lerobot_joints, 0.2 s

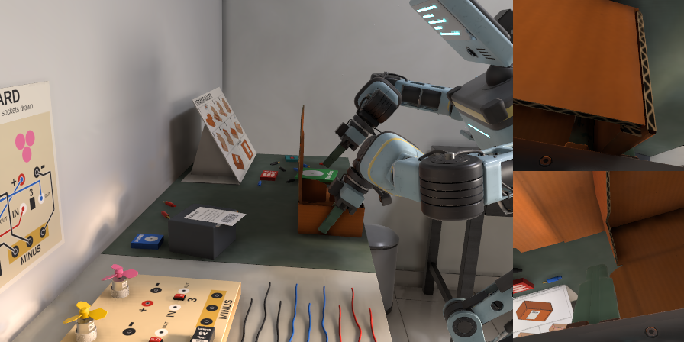R joints 132 37 -95 125 55 -80 92, 539 -107 894, 63 9 -77, -4 100 9, 0. L joints 117 40 -92 119 -130 82 -96, 546 147 803, 53 0 -85, -1 100 0, 9. Torso joints 303. Base. Camera 575 1238 1232, 12 -96 -26, -99 -13 1
{"right_j1.pos": 131.7, "right_j2.pos": 37.3, "right_j3.pos": -95.5, "right_j4.pos": 124.8, "right_j5.pos": 55.4, "right_j6.pos": -79.8, "right_j7.pos": 91.9, "right_grip.pos": 0, "left_j1.pos": 116.6, "left_j2.pos": 39.9, "left_j3.pos": -92.2, "left_j4.pos": 119.4, "left_j5.pos": -129.7, "left_j6.pos": 82.2, "left_j7.pos": -96.4, "left_grip.pos": 8, "t1.pos": 303.1, "forward.pos": 0.0, "left.pos": 0.0, "turn_left.pos": 0.0}

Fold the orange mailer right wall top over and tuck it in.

{"right_j1.pos": 129.8, "right_j2.pos": 49.8, "right_j3.pos": -90.7, "right_j4.pos": 124.5, "right_j5.pos": 65.2, "right_j6.pos": -67.7, "right_j7.pos": 81.0, "right_grip.pos": 0, "left_j1.pos": 116.5, "left_j2.pos": 39.8, "left_j3.pos": -92.3, "left_j4.pos": 119.5, "left_j5.pos": -130.0, "left_j6.pos": 82.3, "left_j7.pos": -96.2, "left_grip.pos": 0, "t1.pos": 303.1, "forward.pos": 0.1, "left.pos": -0.1, "turn_left.pos": 0.0}
